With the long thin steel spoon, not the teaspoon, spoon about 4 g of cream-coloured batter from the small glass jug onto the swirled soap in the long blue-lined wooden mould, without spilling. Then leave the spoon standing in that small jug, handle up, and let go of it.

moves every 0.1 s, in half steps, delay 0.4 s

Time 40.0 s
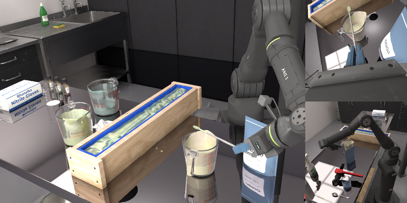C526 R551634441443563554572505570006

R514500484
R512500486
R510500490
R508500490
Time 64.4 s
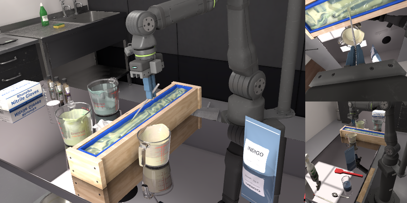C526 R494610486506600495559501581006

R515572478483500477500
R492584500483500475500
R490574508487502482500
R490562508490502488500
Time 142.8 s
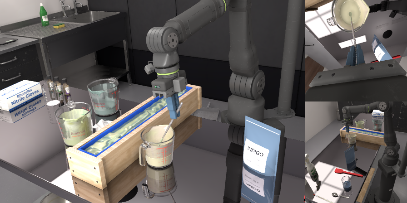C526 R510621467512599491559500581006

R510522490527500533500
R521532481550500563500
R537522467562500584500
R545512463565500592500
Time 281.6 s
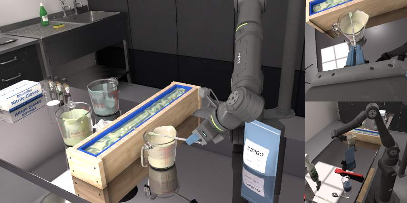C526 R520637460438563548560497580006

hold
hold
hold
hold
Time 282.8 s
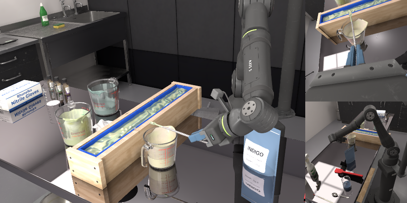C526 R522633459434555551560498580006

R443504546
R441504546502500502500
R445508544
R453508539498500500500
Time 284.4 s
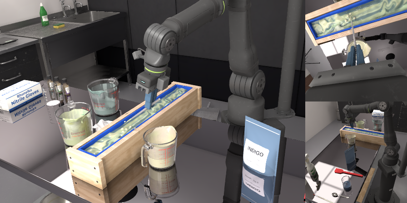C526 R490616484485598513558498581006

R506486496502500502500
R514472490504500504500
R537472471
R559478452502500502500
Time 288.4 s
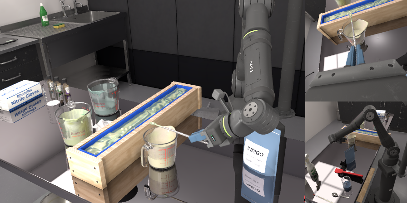C526 R522633458433554551559498581006

hold
hold
hold
R502490500494500492500
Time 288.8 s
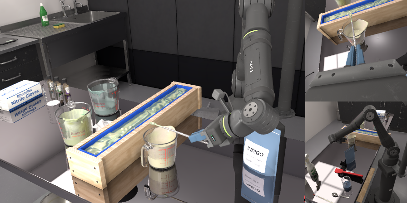C526 R522633458433554551559498581006

R502480498487500482500
R500466500477502467500
R498458500469500457500
R492450506463500451500
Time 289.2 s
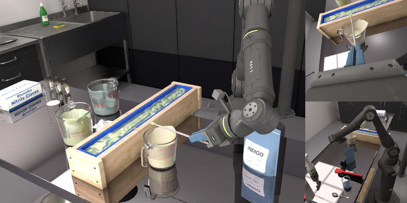C526 R522633458433554551559498581006

R486450512461500449500
R478460515461500449500
R473470519461500449500
R469490521461500449500
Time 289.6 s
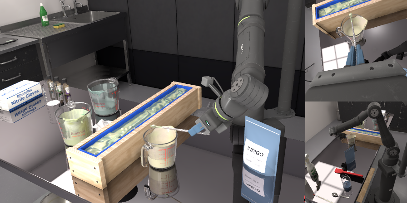C526 R522627458447574541559498581006

R469508523463500449500
R473532519471500459500
R480548513479500471500
R488548508486500484500
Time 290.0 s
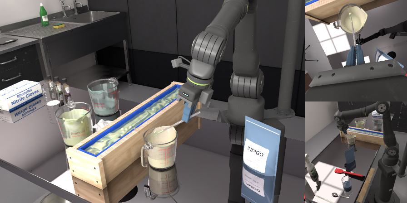C526 R518618461480597516558498581006

R494538506492500490500
R498520502
R500512500504500504500
R512522490527500533500
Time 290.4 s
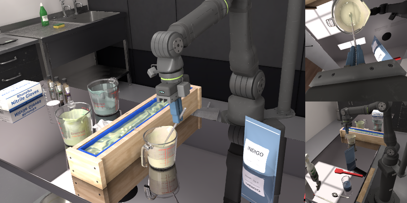C526 R512623465511599494557499582006

R525530479550500565500
R539520467562500584500
R545510463565500592500
R533524473565500592500
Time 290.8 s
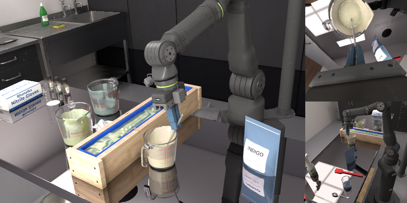C526 R511629466514599491557499582006

R518536487560498586500
R512506492537498553500
R512470492
R506468498
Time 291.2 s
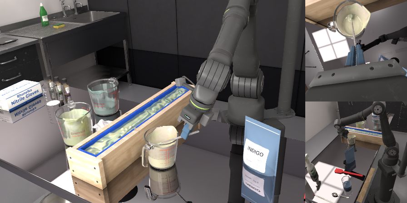C526 R519634460454580537559497581006

R504488498
hold
hold
hold
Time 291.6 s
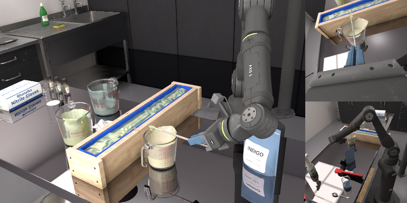C526 R522634459432553551559498580006

hold
hold
hold
hold
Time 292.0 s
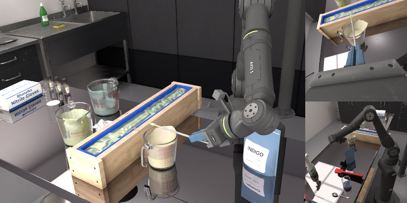C526 R522633458432553551559498580006

hold
hold
hold
hold
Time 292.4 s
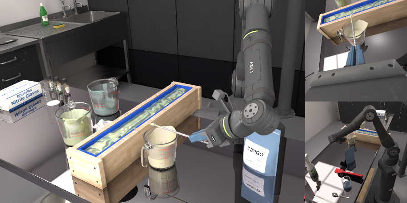C526 R522633458432553551559498580006

hold
hold
hold
hold
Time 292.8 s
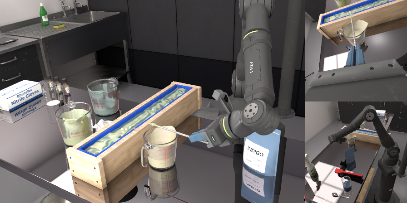C526 R522633458432553551559498580006

hold
hold
hold
hold
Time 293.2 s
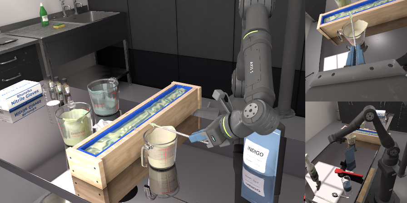C526 R522633458432553551559498580006

hold
hold
hold
hold
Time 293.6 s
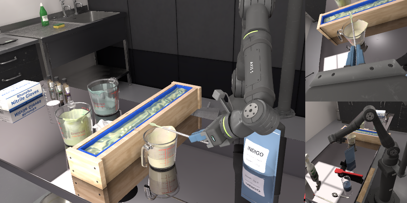C526 R522633458432553551559498580006

hold
hold
hold
hold
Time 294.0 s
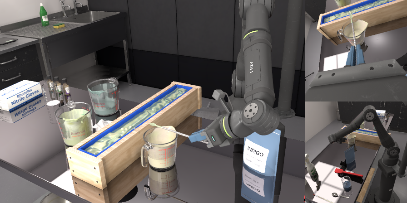C526 R522633458432553551559498580006

hold
hold
hold
hold
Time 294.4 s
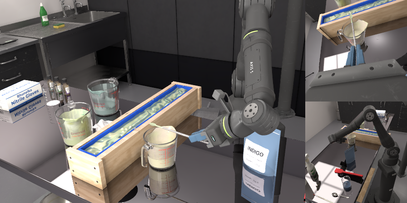C526 R522633458432553551559498580006

hold
hold
hold
hold
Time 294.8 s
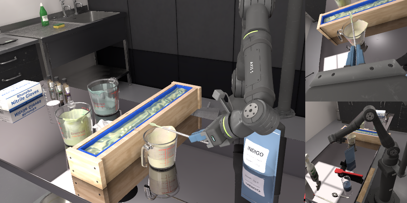C526 R522633458432553551559498580006

hold
hold
hold
hold
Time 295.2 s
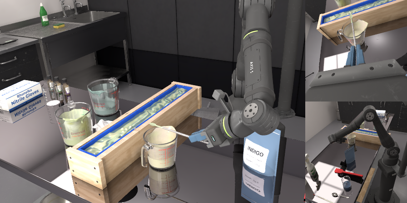C526 R522633458432553551559498580006

hold
R500498500
R500490498494500492500
R500480498486500484500
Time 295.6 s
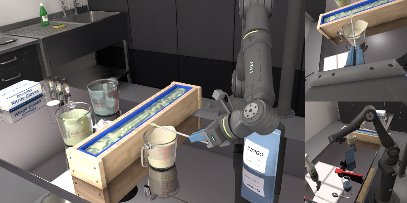C526 R522633458432553551559498580006

R500466500477500471500
R498456502469500459500
R490450508465500451500
R484450512463500449500
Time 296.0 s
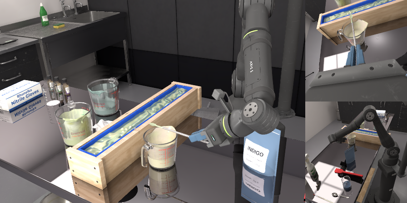C526 R522632458434555551559498580006

R478458515461500449500
R475474517461500451500
R471494521463500449500
R469510523463500451500
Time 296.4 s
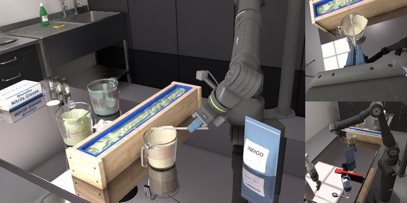C526 R521624459452580537559498581006

R471532519471500459500
R482546513479500471500
R488548508488500484500
R494536506494500492500
